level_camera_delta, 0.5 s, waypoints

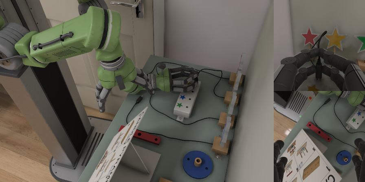R -72 531 457, 8 99 15, 95 -12 27, 126, tips 18 -74 147, 18 74 147, -18 74 147, -18 -74 147. L 174 705 679, 100 -6 -1, -1 1 -100, 0, tips 19 3 147, 18 -6 147, -18 -12 146, -18 11 146. Base. Camera 782, -5 75 66, 100 7 0

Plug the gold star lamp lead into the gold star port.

R500500500 L500507501500500501500t500473482i500538473m500536477r500465478 B500500500
